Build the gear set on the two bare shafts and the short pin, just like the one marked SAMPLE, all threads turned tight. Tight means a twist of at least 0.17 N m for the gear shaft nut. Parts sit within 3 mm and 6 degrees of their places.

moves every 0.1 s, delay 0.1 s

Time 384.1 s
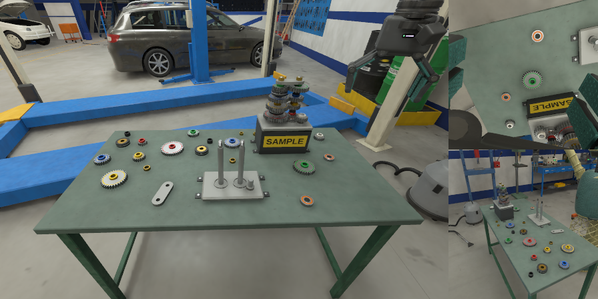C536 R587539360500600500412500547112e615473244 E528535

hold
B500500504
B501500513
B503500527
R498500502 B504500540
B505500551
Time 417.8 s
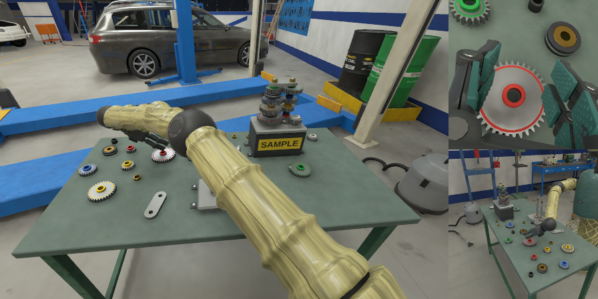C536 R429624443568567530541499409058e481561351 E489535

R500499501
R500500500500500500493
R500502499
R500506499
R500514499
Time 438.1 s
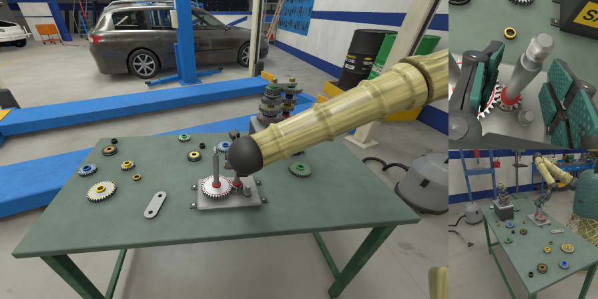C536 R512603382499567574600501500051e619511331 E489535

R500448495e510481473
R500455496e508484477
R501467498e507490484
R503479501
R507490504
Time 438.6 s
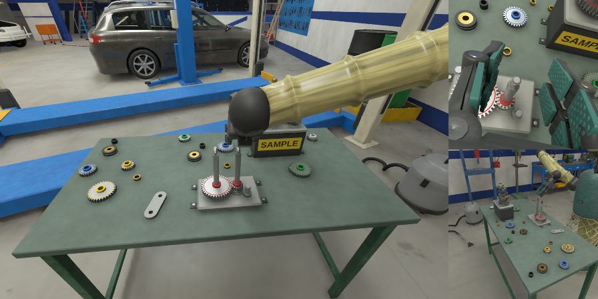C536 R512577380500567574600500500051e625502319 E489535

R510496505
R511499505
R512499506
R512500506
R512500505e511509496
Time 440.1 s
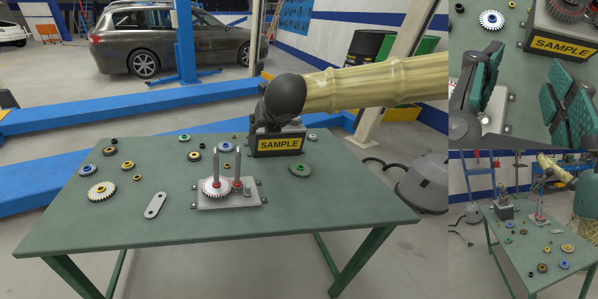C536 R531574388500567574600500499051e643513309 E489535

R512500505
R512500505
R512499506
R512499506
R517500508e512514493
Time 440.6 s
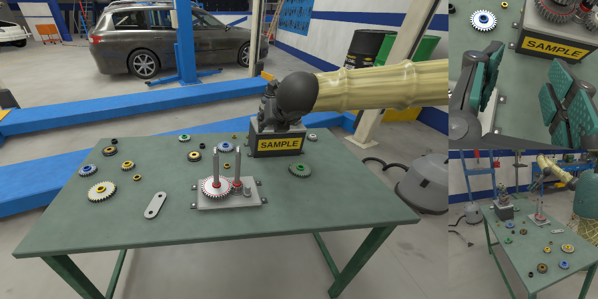C536 R537574391500567574600500499051e648518306 E489535

R524500511500501500500e517520491
R535499516e523527486
R545499521501501500500e526533482
R553499524e528539479
R557500526500501499500e526539479
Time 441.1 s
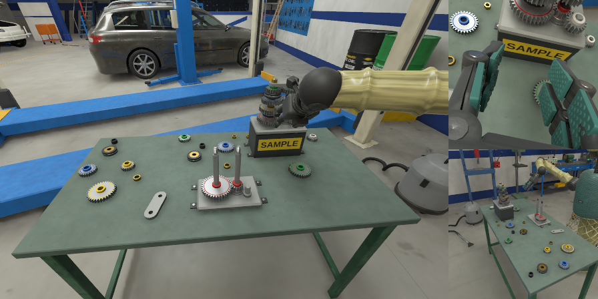C536 R553574399501567574600501498051e659530299 E489535

R558501528500502499500e523538481
R556504530
R552508533
R549512537501502500500
R544518541
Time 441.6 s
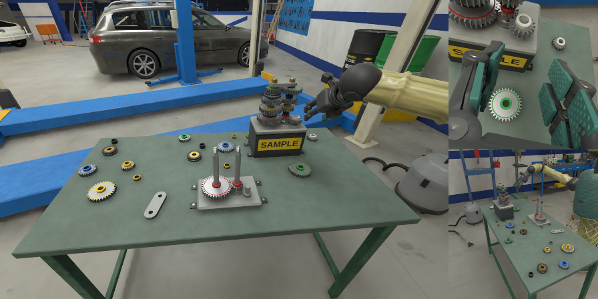C536 R584576414502567574600500497051e669549290 E489535

R538524544
R531530546501501499500e493498515
R525533547501502499500e489493521
R520536548e485490527
R517537548500501500500e482489531
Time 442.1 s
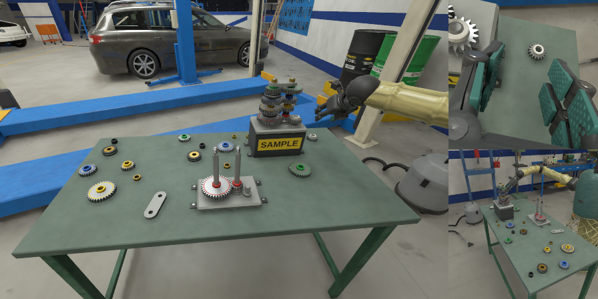C536 R604590438504567574600500494051e667550296 E489535

R516538549
R515538549501501500500
R515538548
R514537546501501500500e474502538
R512532540501501500500e476506535
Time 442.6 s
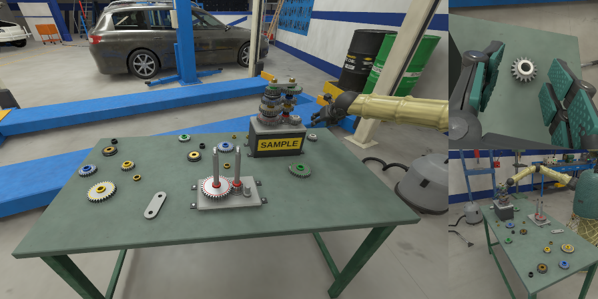C536 R615611465506567574600500492051e656545314 E489535

R509526533501501500500e479506529
R504516523e484504521
R501509513e490503513
R499503506e496503506
R498501502
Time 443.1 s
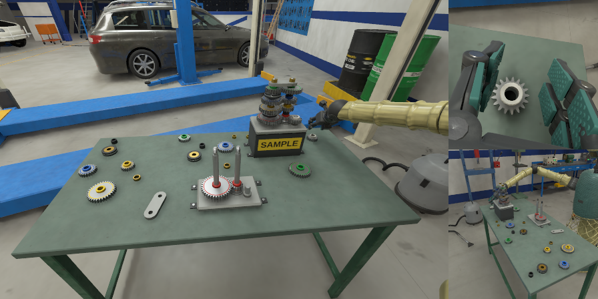C536 R620623480506567574600500491051e646548327 E489535

hold
hold
hold
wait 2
R499498499
hold
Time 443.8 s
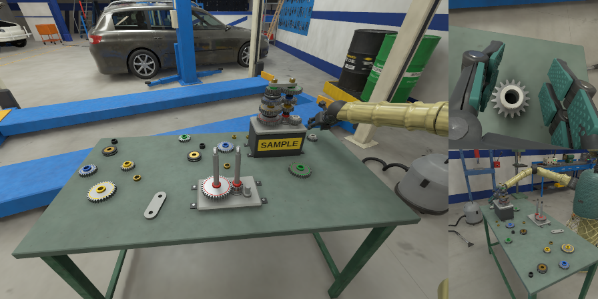C536 R620624481506567574600500491051e646548328 E489535

hold
hold
R499503499500502500500
R499507499500504500500
R499515499500506500500
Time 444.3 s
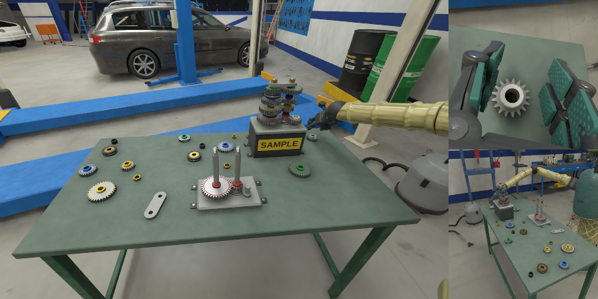C536 R620625481508567574599500489051e646548328 E489535

R499521499500507500500
R499520499500505500500
R499514500
hold
R499501499
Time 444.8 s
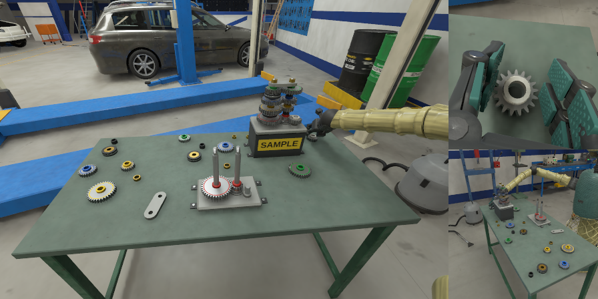C536 R620634481514567573598500481051e643550331 E489535

hold
hold
R499499500500500500471
hold
hold
R500499499
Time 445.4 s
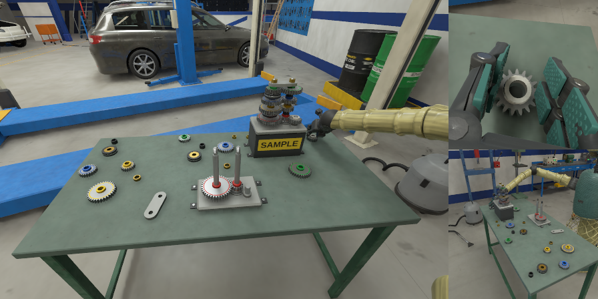C536 R620634481513567573598500482032e643550332 E489535

R500498499
R500494499
R499487499e503498496
R497478494500499500500e507496491
R495474486500498500500
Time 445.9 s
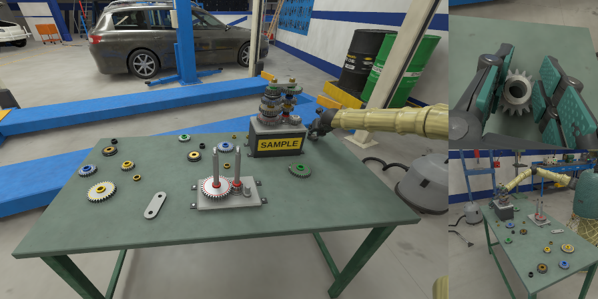C536 R620632480513567573598500482032e644550331 E489535

R493480476500496500500
R490489466500494500500
R487494456500493500500e531508463
R484495448500491500500e534514458
R483494443500490500500e535519453
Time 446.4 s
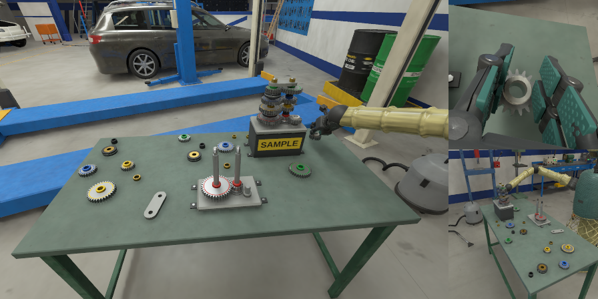C536 R615624466508567574599500490032e655549317 E489535

R482494441500490500500e533524452
R481494441500490500500e532532450
R480495441499490500500e527539454
R476496443499489500500
R471495445500489500500
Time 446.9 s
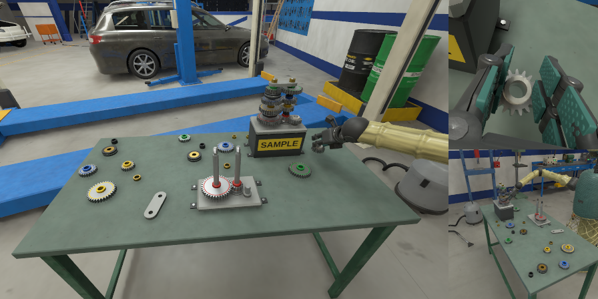C536 R606621435495567574600500507032e672564291 E489535

R465495449500489501500
R460495452499489500500
R455495457499488500500
R451495462500488500500
R447495467500489500500
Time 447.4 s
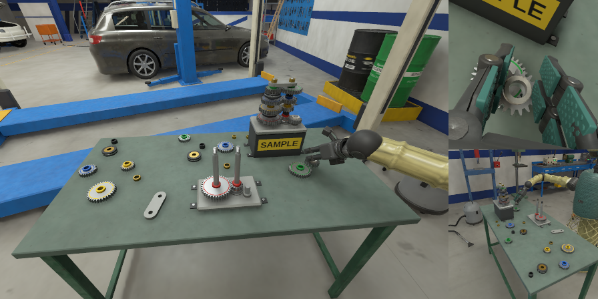C536 R586619408480567571596500527032e677581277 E489535

R444495470500490500500
R443496473499490501500
R443496473499489501500
R442495473500489500500
R442496473500489500500
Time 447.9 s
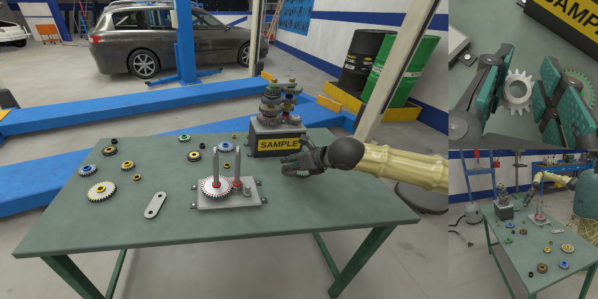C536 R557617393467567566589500545032e675569285 E489535

R443496474499489500500e479461534
R445496474499490500500e476465535
R452497477500491501500
R460497481500493501500
R473498487500495500500
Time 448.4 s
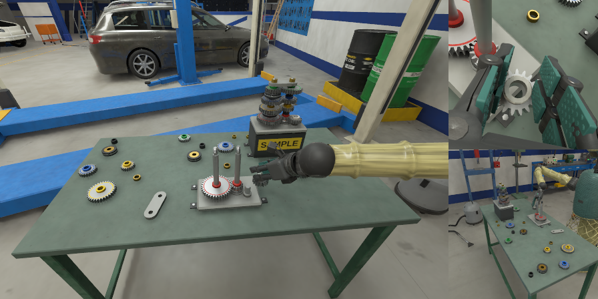C536 R529614380456567560580500560032e664549303 E489535

R483499492500496500500
R492499496
hold
hold
hold
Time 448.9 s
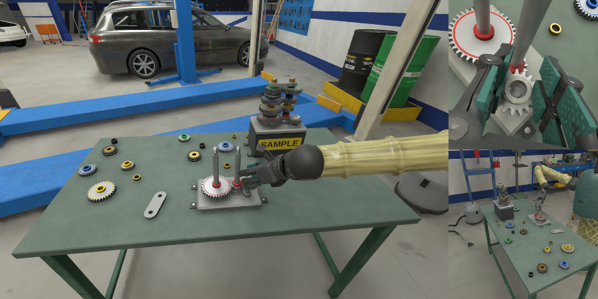C536 R521614376452567557577500564032e659543309 E489535

hold
hold
R500500500
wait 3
R499502503
R498506505500499500500
R498511504
R499514502
